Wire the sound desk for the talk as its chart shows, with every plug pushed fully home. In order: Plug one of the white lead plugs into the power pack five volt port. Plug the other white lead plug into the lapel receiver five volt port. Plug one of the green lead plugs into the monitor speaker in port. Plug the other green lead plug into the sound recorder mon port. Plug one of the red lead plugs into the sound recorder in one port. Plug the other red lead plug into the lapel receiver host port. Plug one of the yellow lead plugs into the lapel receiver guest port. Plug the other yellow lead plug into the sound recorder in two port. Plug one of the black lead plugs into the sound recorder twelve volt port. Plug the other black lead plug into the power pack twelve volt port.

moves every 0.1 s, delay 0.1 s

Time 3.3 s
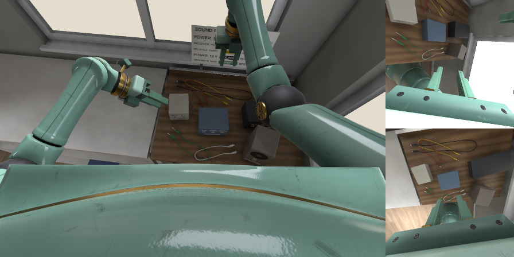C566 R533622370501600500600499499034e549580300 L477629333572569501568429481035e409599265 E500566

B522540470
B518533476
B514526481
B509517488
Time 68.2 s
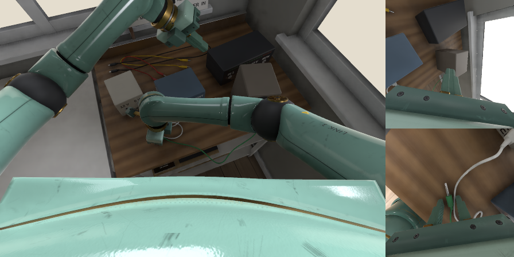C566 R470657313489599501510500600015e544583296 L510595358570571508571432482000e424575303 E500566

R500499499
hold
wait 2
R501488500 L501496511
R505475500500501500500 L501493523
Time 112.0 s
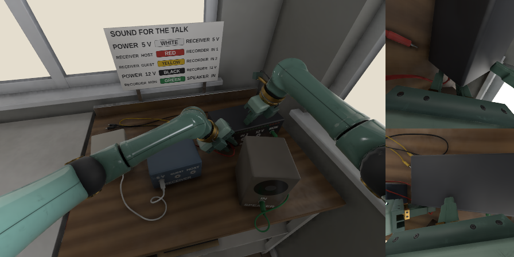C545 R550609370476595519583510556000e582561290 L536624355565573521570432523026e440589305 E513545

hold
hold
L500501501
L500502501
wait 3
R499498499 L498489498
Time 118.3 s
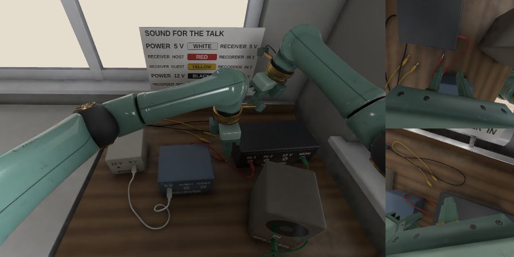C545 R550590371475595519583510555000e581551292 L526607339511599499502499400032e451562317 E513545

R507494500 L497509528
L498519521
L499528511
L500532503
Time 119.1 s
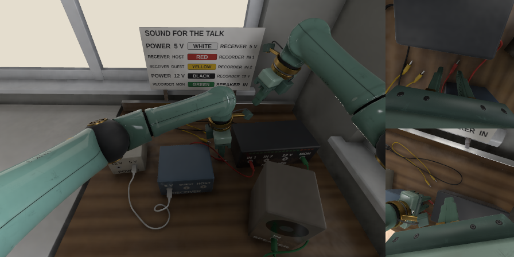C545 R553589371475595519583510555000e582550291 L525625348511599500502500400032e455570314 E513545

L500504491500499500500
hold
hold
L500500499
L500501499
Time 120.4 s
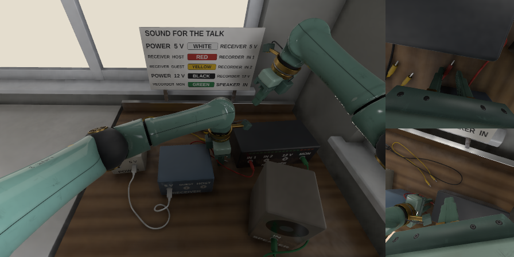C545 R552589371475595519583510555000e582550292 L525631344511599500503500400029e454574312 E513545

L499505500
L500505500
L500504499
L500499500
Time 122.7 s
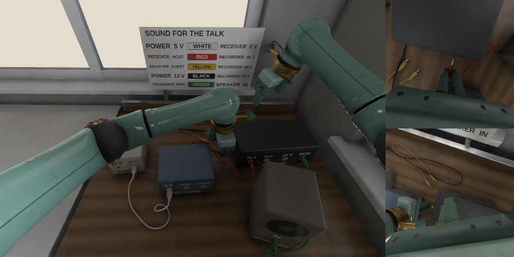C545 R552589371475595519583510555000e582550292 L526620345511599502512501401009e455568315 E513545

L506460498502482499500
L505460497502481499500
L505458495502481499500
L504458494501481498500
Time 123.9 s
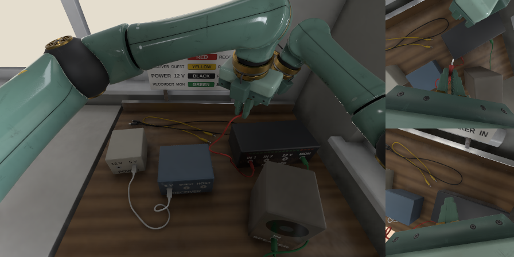C545 R552589371475595519583511555000e582550292 L531570336510598519581503441009e455531320 E513545

L499470486501488498500
L500477488500493499500
L500487493500497499500
hold
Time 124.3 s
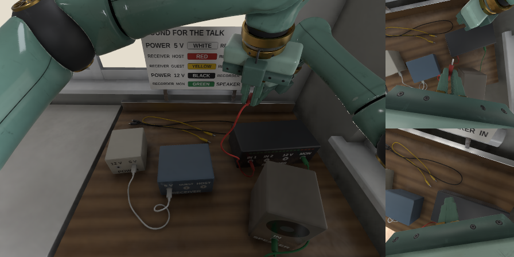C545 R552588371475595519583511555000e582549291 L531557330510597522590501457009e455519318 E513545

hold
hold
L500499500
L500499499
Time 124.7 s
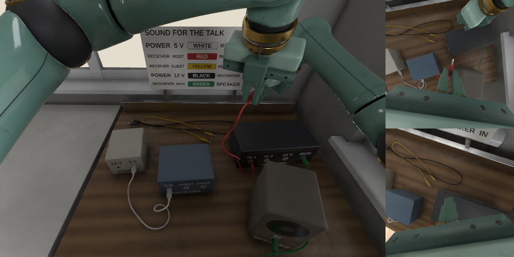C545 R552588371475595519583511555000e582549291 L531556330510597522590500457009e455518317 E513545

R493502494499500500500 L496505492500499500500
R485505486498500501500 L492513484499498500500
R477507479494501504500 L487522474498493500500
R471508474489502507500 L484528467496488501500
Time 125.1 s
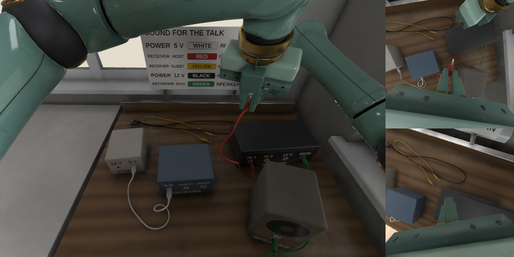C545 R547590366473595515583514554000e584553290 L528561324510597521592499462009e452519318 E513545

R468510472485502509500 L481533464495484501500e490504502
R467510470484502509500 L479536463494483501500
R466510469483502509500 L477539467494483501500
R466511469483502509500 L475542473494483501500
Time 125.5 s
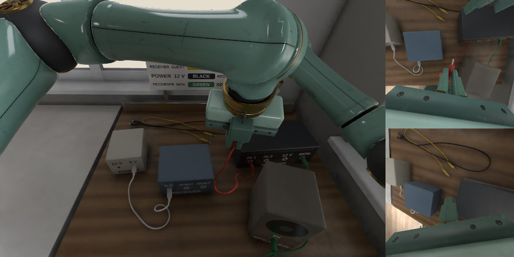C545 R535595356463593499582533547000e582556291 L521575311504598517598499481009e449521319 E513545

R466511470483502509500 L476543482495483501500e488520505
R467511471483502509500 L478542490496484501500e488525505
R467513471483502509500 L485535496497489501500
R468513471483501508500 L492527501499494501500
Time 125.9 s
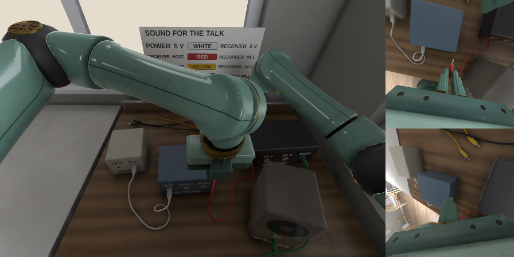C545 R521599343452585478578553534000e579560290 L511592304499599511600500505009e444528321 E513545

R471515473484501508500 L497515501
R474517477485501507500 L499505500500500500500
R482519483489501505500
R490518491
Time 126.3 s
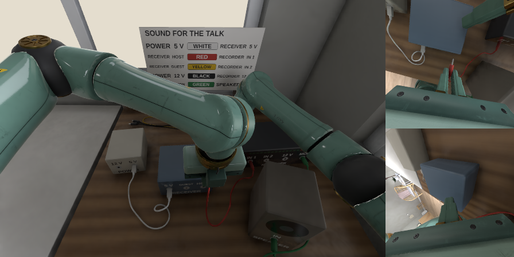C545 R509606333443573462572567519000e573567289 L510598305499599510600501508009e442533321 E513545

R496512496499500501500 L500499500
hold
R500500500500500500500
hold
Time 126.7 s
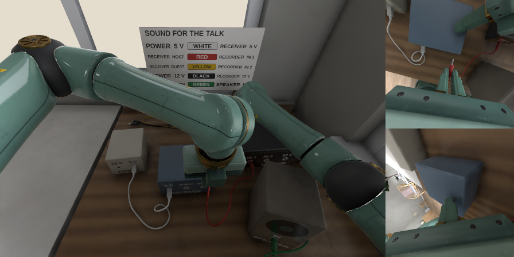C545 R508610331442571460571568518000e571570288 L510598305499599510600501508009e442533321 E513545

hold
L500508499
L499517499
L499526498
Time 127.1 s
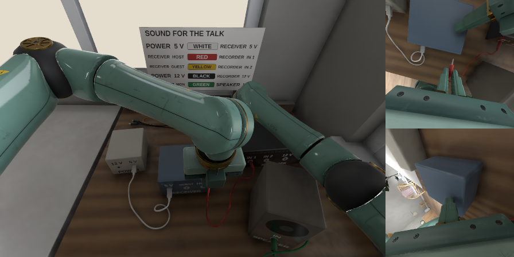C545 R508610332442571460571568518000e571570289 L510600305498599510600501508009e443534321 E513545

L499530498
R500501499 L499535498500501499500
R500503499 L499535498e498531498
R500505499 L498531498e498528497
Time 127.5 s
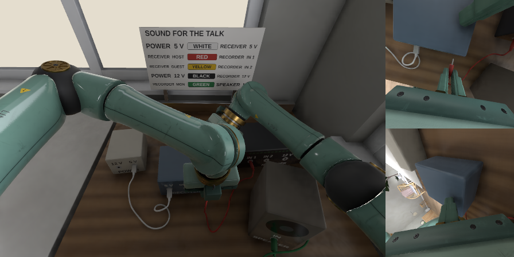C545 R508610332442571460571568518000e571570288 L509615304499599510600500507009e443546321 E513545

R500506500 L498525499e499522497
R500507500 L499518502
R500508499 L499512504
L499506503
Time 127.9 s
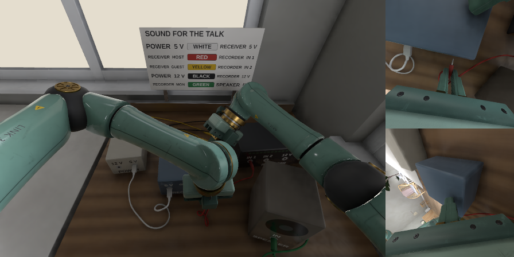C545 R508611332441570460570569518000e570570289 L509623305499599510600500507009e442553321 E513545

R500509499
L500500500
hold
hold
hold
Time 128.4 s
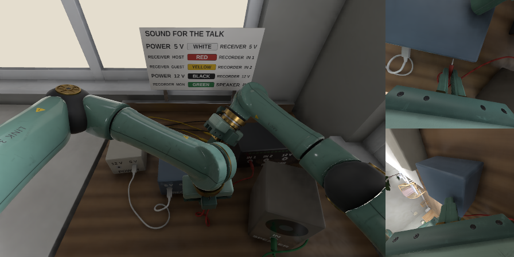C545 R508611332441570460570569518000e571570289 L509624305499599510600500507009e442554321 E513545

L500500502
hold
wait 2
L500499503
L500499505
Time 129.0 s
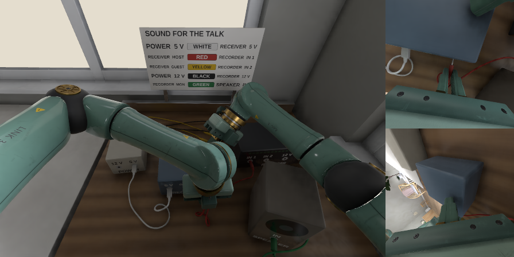C545 R508611332441570460570569518000e571570289 L509624305499599510600500507009e441554321 E513545

L499499507
L499500508
L499500508
L499499509
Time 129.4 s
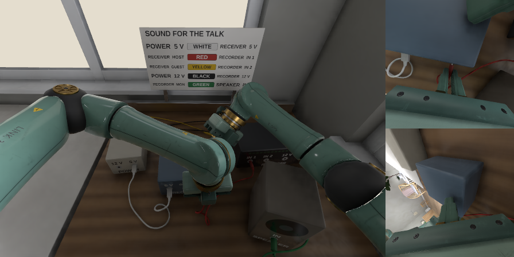C545 R508611332441570460570569518000e571570289 L509624307500600510600500507009e441554321 E513545

L499499508
L499499507
L499499507
L499500509
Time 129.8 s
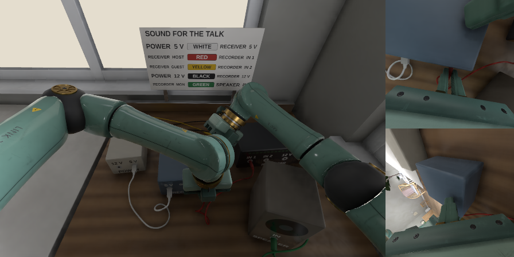C545 R508611332441570460570569518000e571570289 L509624309500600509600500507009e440554321 E513545

L499500510
L498500510
hold
L498500511
hold
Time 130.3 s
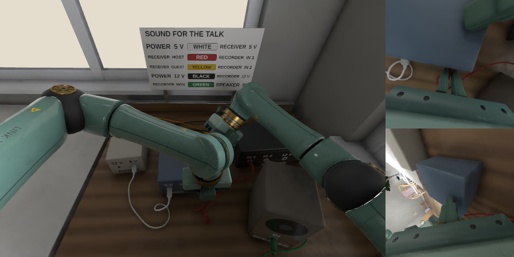C545 R508611332441570461570569518000e571570289 L508624309500600508600499506009e439554321 E513545

hold
L498500512
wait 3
L498500512504499501500
L498500512506499501500
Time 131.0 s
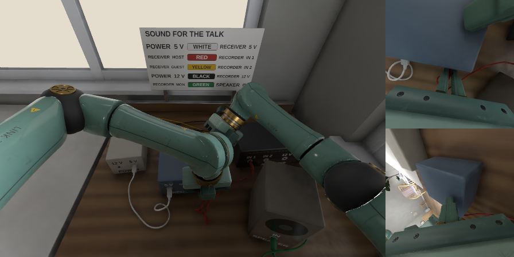C545 R508611332441570461570569518000e571570289 L508624309500600507600499506009e439554321 E513545

L498500512507500501500
L498500511507500501500
L498500511507500501500
L499500511507500501500
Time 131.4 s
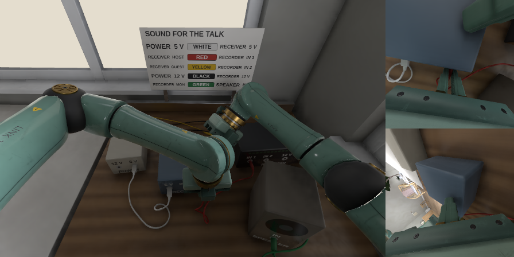C545 R508611332441570461570569518000e571570289 L508624311499599513600500506009e440553321 E513545

L499500509506500500500
L499499510
L498499511
L498499512
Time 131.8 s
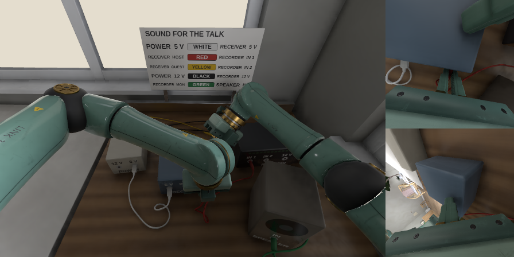C545 R508611332441570461570569518000e571570289 L508624311500599516600500505009e441553321 E513545

hold
hold
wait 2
L500500506
L500500502504499501517
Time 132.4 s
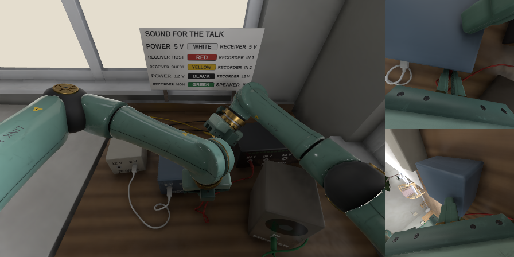C545 R508611332441570461570569518000e571570289 L508625311499599517600500506009e441553321 E513545

L500500500
L500500500
hold
hold
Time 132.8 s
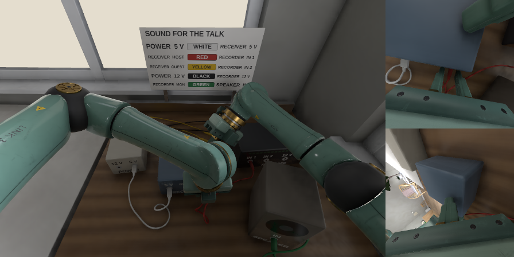C545 R508611332441570460570569518000e571570289 L508625311499598519600500506026e442553321 E513545

hold
R504499499 L500488499
R510489500500500497500 L501474497500501500500
R524478501503500495500 L501460498499507500500
R536473502505500493500 L502454502498514501503
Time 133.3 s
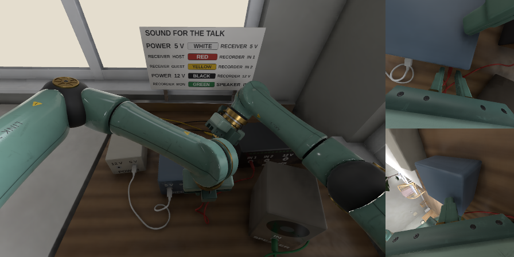C545 R510609331442571460571568517000e573569288 L509619310499598519600500506026e442549321 E513545

R543476503506500491500 L502460517497522502500
R546478505506500491500 L503471532496530503500e483498500
R550480505506500491500 L502485543496534502500
R550481504505499491500 L502497547497534501500
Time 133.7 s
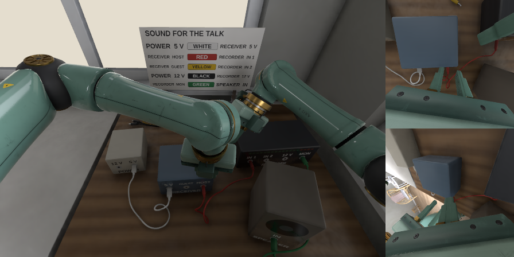C545 R526599333451580467579558523000e586562288 L510603317503599515597501476029e438541322 E513545

R548483504505499491500 L503503550498534501500
R544485504505500492500 L503505550499534500504
R534489503503500495500 L503506549499534499500
R524491502 L502506549500534499500
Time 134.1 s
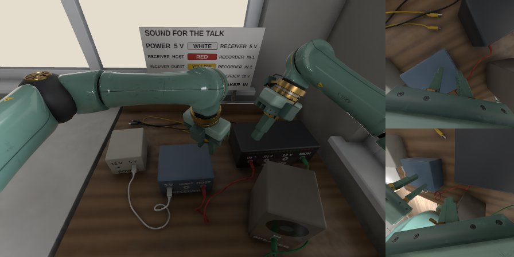C545 R548591335462589474585545527000e598553284 L511603339509599507569499428033e436550321 E513545

R512496500 L503507549500534498500
L503511547501534497500
L503520544502535497500
L502529537502534496500
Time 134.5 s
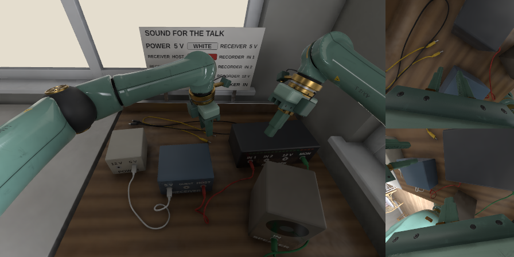C545 R553589336462589474586544527000e599552284 L512606357514599501532497405033e442555320 E513545

L502538525502532496500
L501542514503529496500
L501536506503520497500
L500527502502510498500
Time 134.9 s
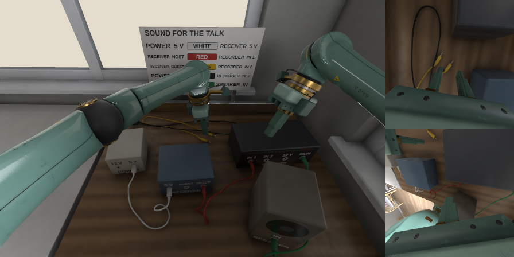C545 R553589336462589474586544527000e599552284 L513622369520598494482498402033e456562317 E513545

L500515500
L500506500
R500499500
hold
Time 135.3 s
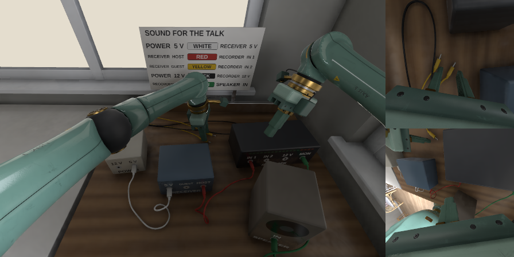C545 R553589336462589474586544527000e599552284 L513627369521598494477499403033e458564316 E513545

hold
hold
L500500499
hold
hold
L500499499
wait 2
L499501499500501500497
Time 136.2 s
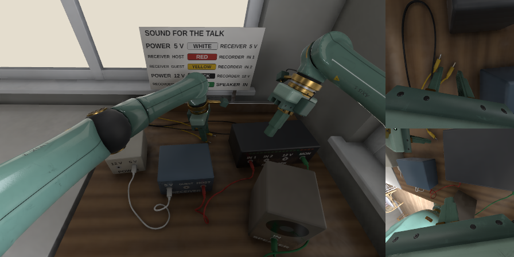C545 R553589336462589474586544527000e599552284 L513627369521598495477500403033e457564316 E513545

L498503498501503500500
L498504498501504500497
L498505498500505500500
L498505498500504500500
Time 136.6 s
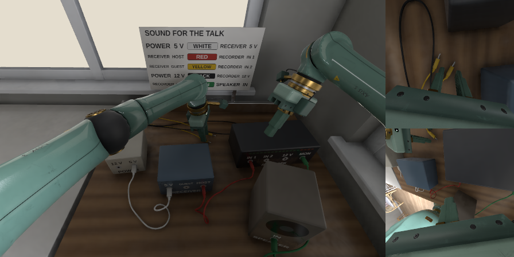C545 R553589336462589474586544527000e599552284 L512629369520598495473500404027e457565316 E513545

L499505499
L499505500
L500504499
L500505499
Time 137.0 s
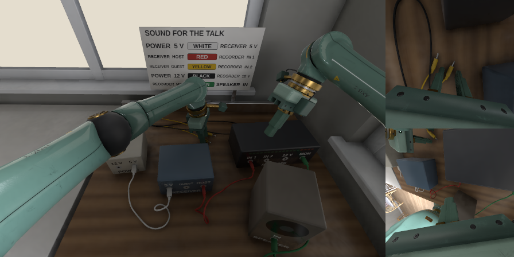C545 R553589336462589474586544527000e599552284 L512631369520598494470500404027e457566315 E513545

L500505500
L500505500
L500505499
L500499500
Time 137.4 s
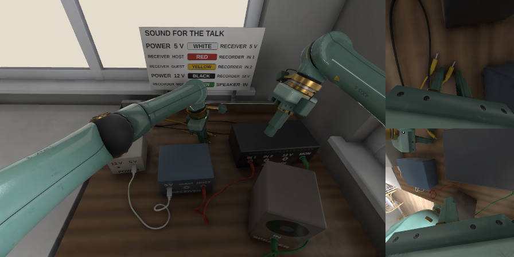C545 R553589336462589474586544527000e599552284 L512633369520598494470500404027e459566315 E513545

hold
L500499500
hold
hold
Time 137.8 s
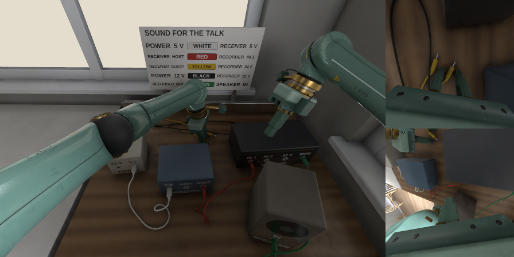C545 R553589336462589474585544527000e599552284 L512633369520598494470500404027e458566315 E513545

hold
hold
L500499499500501500473
hold
hold
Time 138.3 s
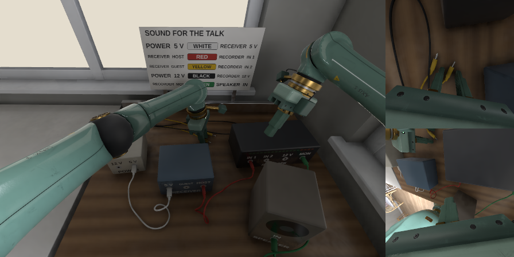C545 R553589336462589474586544527000e599552284 L512633369520598494470500405027e458566315 E513545

hold
hold
hold
hold
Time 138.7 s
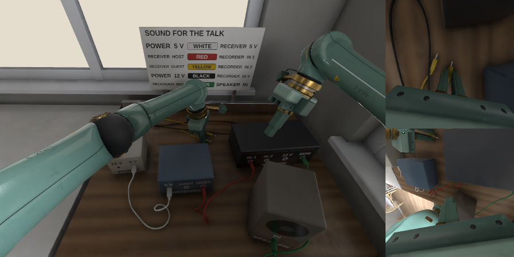C545 R553589336462589474586544527000e599552284 L512632369520598494470500405009e458566315 E513545

hold
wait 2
L500487499500498501500
L503476497500495501500
L511468491500487502500
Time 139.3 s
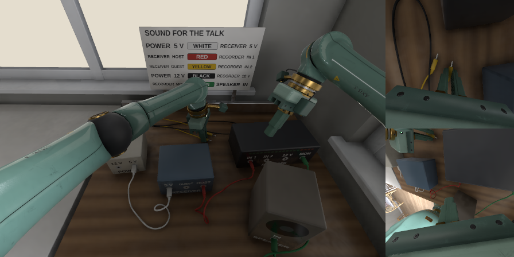C545 R553589336462589474585544527000e599552284 L512629368519598495472500404009e458566315 E513545

L520467482499478503500
L526474472498472504500
L528483463498471504500
L523491455499470503500
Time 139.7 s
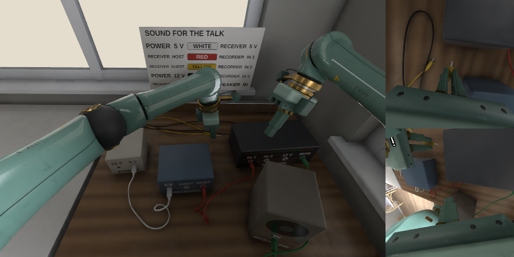C545 R553589336462589474585544527000e599552284 L521618360516599499504499400009e454563317 E513545

L515494449500470502500e490497503
L508497447500470502500
R498499499 L504498446499470501500
R490502500 L502498446499470501500
